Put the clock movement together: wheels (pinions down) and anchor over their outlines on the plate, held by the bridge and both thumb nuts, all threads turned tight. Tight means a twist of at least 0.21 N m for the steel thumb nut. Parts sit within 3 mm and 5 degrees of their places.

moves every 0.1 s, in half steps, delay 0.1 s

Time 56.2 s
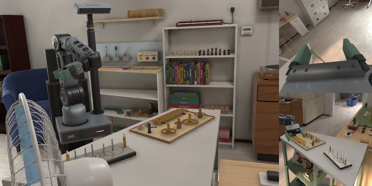C514 R402551571417527451452509587094e389517659

hold
B505500505
B518500519
B534501537
B546502552
B552503558
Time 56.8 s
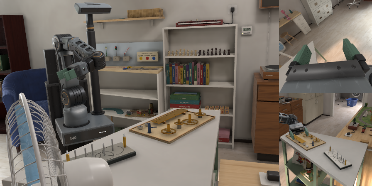C514 R415551561422527444444509582094e395517647

R502500500 B550503555
B542502544
B527501527
hold
R496498501
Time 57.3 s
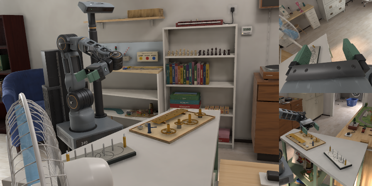C514 R436551549430527434433509574094e404517631

hold
hold
hold
R500500502
hold
hold
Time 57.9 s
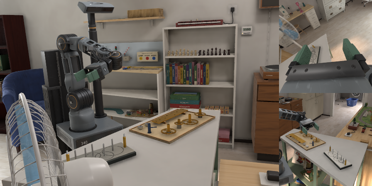C514 R435551549430527434434509574094e404517632

R512504498504496501460
R529510494508490499460
R556518489516480500460
R581526485522472499500
R601534485526466500460
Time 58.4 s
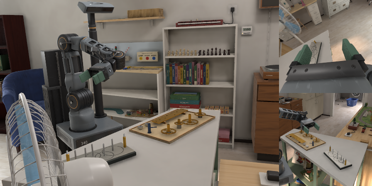C514 R444554548437533430426503568086e406517630

R609536486528462500460
R612536493528460500461
R615536499528460500500
R616536506526460500500
R616536510524460499500
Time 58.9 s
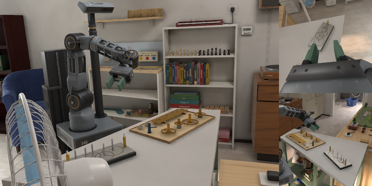C514 R476564546465553423407488535037e420517621

R613536517522458499500
R612536523520458499500
R611534529518460498500
R611534533518460498500
R610532539517460496500
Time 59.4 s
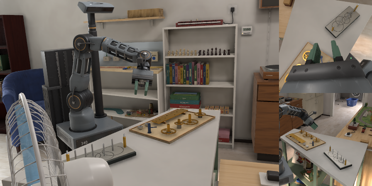C514 R505573552492567426401485497034e432519618

R607532543515460496500
R605532546515460496500
R604530552513460496500
R601528558511460495500
R601528562511460495500
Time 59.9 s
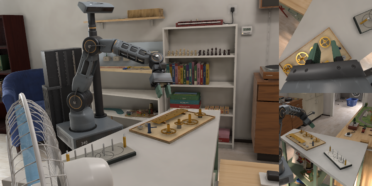C514 R533581565519575436408490462034e443522617

R598528564511460493500
R594526567509462493500
R586526566507464493500
R575528559507468495500
R553536541505476495500
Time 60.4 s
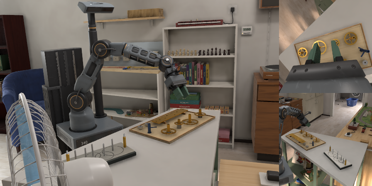C514 R556588582541577452425498434034e454528618

R529544524503486496500
R511542512
R503534504
R500518500
hold
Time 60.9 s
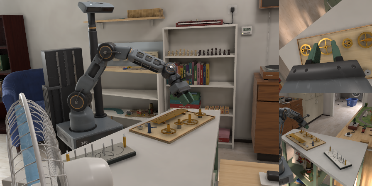C514 R560597585545577455429500429034e458530618

hold
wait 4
R502508498
R506520499
R512540498
R516552500
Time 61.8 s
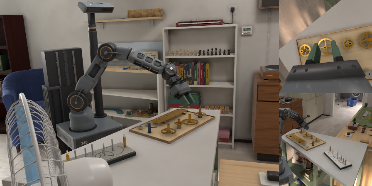C514 R561600585545577455429500429034e460532618

R514554500
R510546499
R504536499
R500526500
R500514500
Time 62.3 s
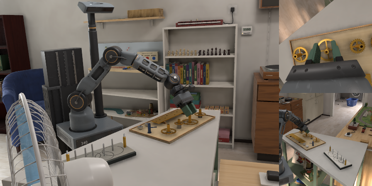C514 R564612585545577455429500429034e466536617

hold
R500500500
R498498500500500500466
hold
hold
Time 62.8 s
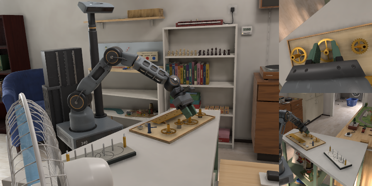C514 R564613585545577455429500429034e466536617

hold
hold
hold
hold
hold
R500488500
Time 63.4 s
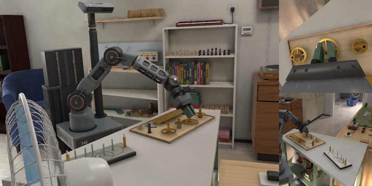C514 R564613585545577455429500429013e466536617

R500472500
R500444500
R498422498
R491406491500502500500
R476406481500506500500
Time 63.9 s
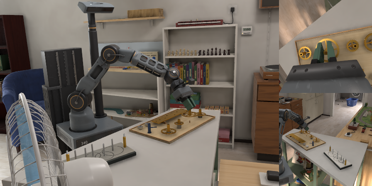C514 R563598584545577455429500429013e461532618

R453426461500514500500
R433452443500518500500
R421476431500522500500
R415490430500524500500
R413500430500524500500
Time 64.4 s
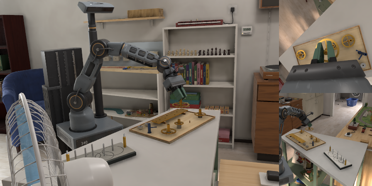C514 R546586570537577448419500442013e448524616

R413502428500524500500
R415500428500524500500
R415500430500522502500
R413500430500522502500
R413500430500524500500
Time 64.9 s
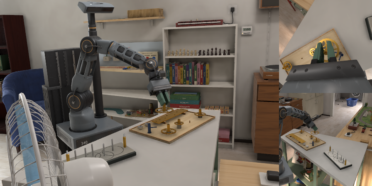C514 R523587551526577442409500460013e437520614

R415498430498524500500
R415500430498524502500
R415498430500524502500
R415500430500524500500
R415498430500524500500
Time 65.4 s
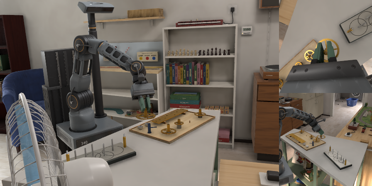C514 R500587532513577438402500480013e430519612

R415500430500522500500
R415500430500522500500
R414500432500524500500
R416498432500524502500
R422502435500522502500
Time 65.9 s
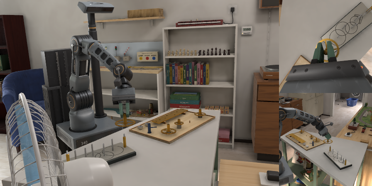C514 R477587514500577437400500501013e427519608

R436514449498516500500
R456526466498512500500
R478530483
R493528493
R498516498
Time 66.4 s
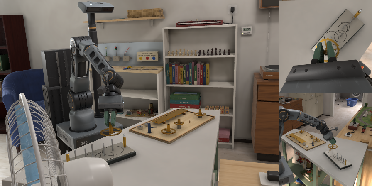C514 R467592506494577436401500510013e428520603

R500506500
hold
hold
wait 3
R503506496
R505514493
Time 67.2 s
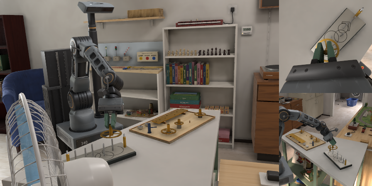C514 R467594506494577436400500510013e428521603

R503518494
R500518498
R500522500
R500530500
R500536500
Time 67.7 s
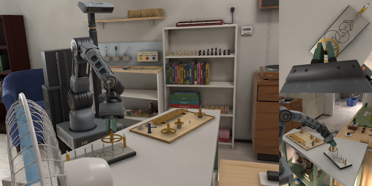C514 R467600505494577437401500510013e430522600

R500540500
R500540500
R500534502
R500524502
R500512500
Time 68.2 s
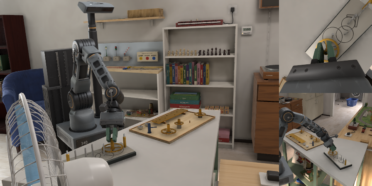C514 R467609505494577436400500510013e432524596

R500506500
hold
hold
hold
R500500500500502500511
hold
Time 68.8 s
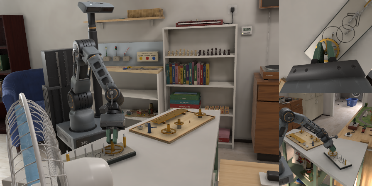C514 R467610505494577437400500510013e432524596

hold
hold
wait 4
R500486500
R500468500
R505442505500498500500
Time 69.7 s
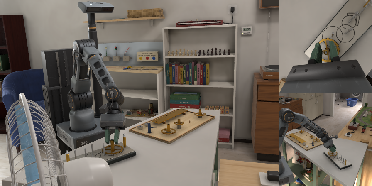C514 R468608505493577437401500511024e432523597

R515426512500494500510
R544438534500488500500
R571466556500480500500
R590488569502476500500
R591496571502474500500
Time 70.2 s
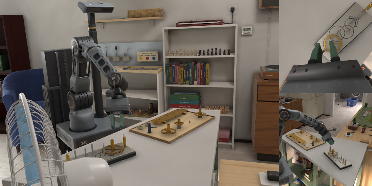C514 R478595514500577436400500500028e430520606

R591502571500474500500
R591502571500474500500
R593502573502474500500
R593502573502472500500
R593502573500472500500
